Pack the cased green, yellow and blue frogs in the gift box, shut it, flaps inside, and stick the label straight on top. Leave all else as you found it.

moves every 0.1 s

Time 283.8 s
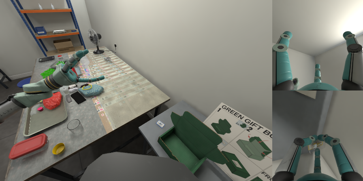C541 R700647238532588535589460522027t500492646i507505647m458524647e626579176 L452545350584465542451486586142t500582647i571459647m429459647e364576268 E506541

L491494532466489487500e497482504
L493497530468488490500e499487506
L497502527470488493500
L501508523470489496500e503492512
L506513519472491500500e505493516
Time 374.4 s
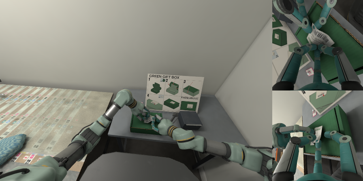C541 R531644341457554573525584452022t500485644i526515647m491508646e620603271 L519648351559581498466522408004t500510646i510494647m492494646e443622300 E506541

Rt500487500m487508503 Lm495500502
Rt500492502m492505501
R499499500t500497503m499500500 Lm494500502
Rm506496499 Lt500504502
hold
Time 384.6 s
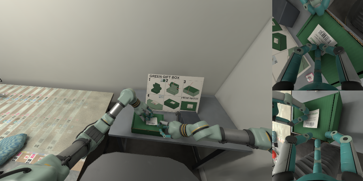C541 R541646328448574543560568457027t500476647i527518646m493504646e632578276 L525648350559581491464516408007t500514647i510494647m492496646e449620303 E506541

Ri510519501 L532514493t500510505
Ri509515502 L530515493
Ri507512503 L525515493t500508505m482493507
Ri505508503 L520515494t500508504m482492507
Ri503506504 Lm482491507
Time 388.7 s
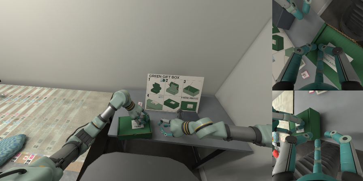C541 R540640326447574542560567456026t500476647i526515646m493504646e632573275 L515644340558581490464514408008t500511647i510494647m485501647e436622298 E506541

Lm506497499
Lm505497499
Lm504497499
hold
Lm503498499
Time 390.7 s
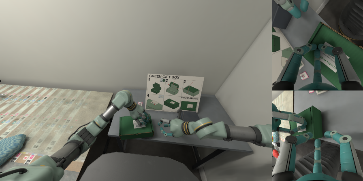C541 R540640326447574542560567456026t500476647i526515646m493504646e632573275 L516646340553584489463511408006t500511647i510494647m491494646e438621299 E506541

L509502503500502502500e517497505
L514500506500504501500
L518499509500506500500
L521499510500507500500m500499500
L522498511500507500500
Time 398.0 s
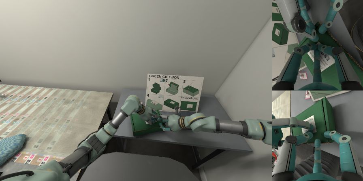C541 R542646338448574543560568457025t500476647i526515646m493504646e628574281 L530648345559580510495516401003t500509646i510494647m494494646e450627294 E506541

Ri512516500 L467503492t500503501
Ri512516501 L466503492m493500502
Ri511516503 L472503494t500504502
Ri507513503 L481503496m492500503
Ri503511504 L489500498t500504502
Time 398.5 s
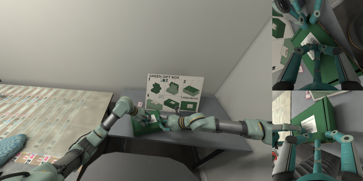C541 R542646338448574543560568457026t500476647i527516645m493504646e628574281 L520648343559580510495516401003t500510646i510494647m494495645e440628291 E506541

Ri499509503 L493495499t500504502m491500503e497499502
Ri497508503 L495492499t500504502e499498503
Ri499509503 Lt500503501m491499503
Ri501510504 Lt500499500
Ri505512504 Lt500498499m497499502
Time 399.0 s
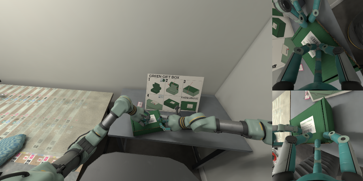C541 R542646338448574543560567457023t500476647i523513647m493504646e628574280 L518646342559581509495515401010t500513648i510494647m486495648e439628291 E506541

Ri508514503 Lm499499501
Ri511516501 Lm500499501
Ri511516500 Lm501499500
Ri510515500 L499499500m502499500
Ri511516500 Lm503500499
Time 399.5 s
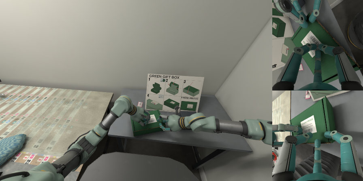C541 R542646338448574543560567457026t500476647i526515645m493504646e629574280 L518646343559581509495515401009t500511647i510494647m487494648e439628291 E506541

Ri510515502 L499499501m503501499
Ri509515503 Lm503501499
Ri504512504
Ri500509504 Lm501500499
Ri498508503
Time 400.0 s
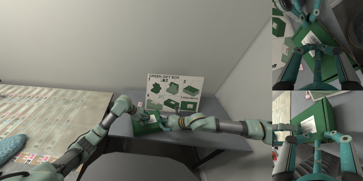C541 R542646338448574543560567457025t500476647i525514646m493504646e628574280 L518646343559580509495515401006t500511647i510494647m490495647e439628291 E506541

Ri498508503
R499502498t500498500i498499501m487507501 L500496499t500504500i504498500m496498500
R498494497t500490500i507504501m477513501 L498484498500498500500t500512500i511494500m489494500
R498484497t500482500i517510500m472516501 L494471497500495500500t500520500i517490500m483490500
R502471500499501500500t500479500i524516499m475515500e506483498 L482462492500490501500t500524500i522488500m478487500
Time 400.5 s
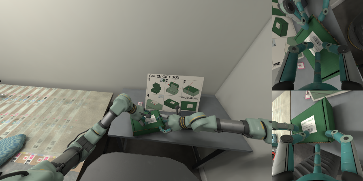C541 R542644337448574542560567456058t500462647i533519647m470517647e628573280 L517641342558581511498515401036t500527647i522487647m478487646e438626292 E506541

R509463502500502500500i516510499e508478495 L469462487500486501500t500525500i523487500m476486500
R518464504500503500500i506504500e511474491 L457469481500484501500m483490500
R526469506500503500500i499499501 L449477478500483500500
R532476509500503500500i498499500 L446484476499483500500e451497482
R535481511500504500500 L445489476500483500500i502499500e452498477
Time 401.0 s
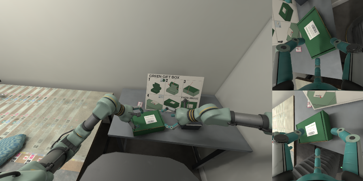C541 R552632340450574544558567454081t500452647i543525647m458525647e633563276 L499631335553581524520515403080t500548647i541476647m458476647e422624291 E506541

R533486510500504500500 L450491478500483500500e457498475
R529490509 L455494480500485499500e461497475
R522492506500502500500 L464495484500489499500e468497479
R517495504 L472496488500493499500e475496484
R510496502 L483497493500497500500e486497491
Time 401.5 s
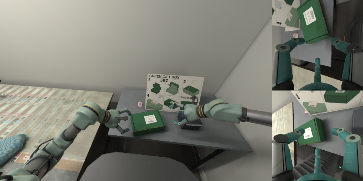C541 R562628344451574546556567452081t500452647i542525646m458525647e637557271 L483629329549580533537515408081t500548647i542476647m458476647e406623281 E506541

L491498496e493498497
hold
hold
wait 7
L499499498
hold
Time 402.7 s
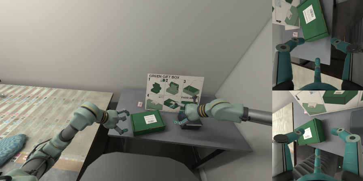C541 R563628344451574546556567451081t500452647i542525646m458525647e637557270 L482628328549581533537515408081t500548647i542476647m458476647e404622280 E506541

hold
L500499499
hold
hold
hold
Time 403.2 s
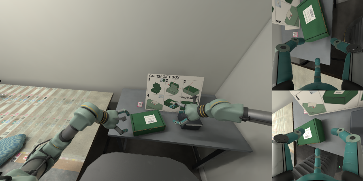C541 R563628344451574546556567451081t500452647i542525646m458525647e637557270 L482628328549581533537515408081t500548647i542476647m458476647e404622280 E506541

hold
hold
hold
hold
hold
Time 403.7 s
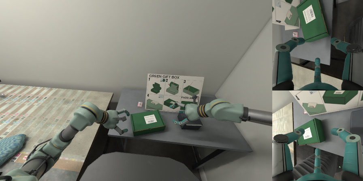C541 R563628344451574546556567451081t500452647i542525646m458525647e637557270 L482628328549581533537515408081t500548647i542476647m458476647e404622280 E506541

done
